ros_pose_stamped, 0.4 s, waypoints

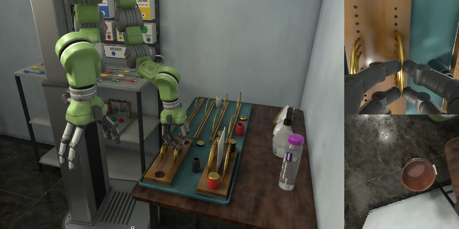R 202 -536 275, 0 0 -100, 48 88 0, 126, tips 18 -74 147, 18 74 147, -18 74 147, -18 -74 147. L 377 -196 96, 15 -6 -99, 97 -17 15, 0, tips 19 8 147, 18 -8 147, -18 -8 147, -18 8 148. Base. Camera 511 -1138 698, -14 88 -45, 99 16 -1
right_pose: {position: {x: 0.2021, y: -0.5360, z: 0.2746}, orientation: {x: -0.248, y: -0.969, z: -0.002, w: 0.002}}
right_gripper: {position: 0.1261}
right_thumb: {thumb_x: 0.0184, thumb_y: -0.0738, thumb_z: 0.1467}
right_index: {index_x: 0.0184, index_y: 0.0737, index_z: 0.1467}
right_middle: {middle_x: -0.0184, middle_y: 0.0737, middle_z: 0.1467}
right_ring: {ring_x: -0.0184, ring_y: -0.0737, ring_z: 0.1467}
left_pose: {position: {x: 0.3765, y: -0.1962, z: 0.0958}, orientation: {x: 0.763, y: 0.641, z: 0.038, w: 0.068}}
left_gripper: {position: 0.0003}
left_thumb: {thumb_x: 0.0189, thumb_y: 0.0081, thumb_z: 0.1470}
left_index: {index_x: 0.0184, index_y: -0.0082, index_z: 0.1469}
left_middle: {middle_x: -0.0184, middle_y: -0.0080, middle_z: 0.1467}
left_ring: {ring_x: -0.0184, ring_y: 0.0082, ring_z: 0.1480}
base: {forward: 0.0000, left: 0.0000, turn_left: 0.000}

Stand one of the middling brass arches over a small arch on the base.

right_pose: {position: {x: 0.2020, y: -0.5361, z: 0.2746}, orientation: {x: -0.248, y: -0.969, z: -0.002, w: 0.002}}
right_index: {index_x: 0.0184, index_y: 0.0736, index_z: 0.1467}
right_middle: {middle_x: -0.0184, middle_y: 0.0736, middle_z: 0.1467}
left_pose: {position: {x: 0.3765, y: -0.1966, z: 0.0950}, orientation: {x: 0.764, y: 0.641, z: 0.038, w: 0.069}}
left_gripper: {position: 0.0129}
left_thumb: {thumb_x: 0.0189, thumb_y: 0.0186, thumb_z: 0.1470}
left_index: {index_x: 0.0184, index_y: -0.0152, index_z: 0.1469}
left_middle: {middle_x: -0.0184, middle_y: -0.0150, middle_z: 0.1468}
left_ring: {ring_x: -0.0184, ring_y: 0.0152, ring_z: 0.1480}
base: {forward: 0.0000, left: 0.0001, turn_left: 0.000}
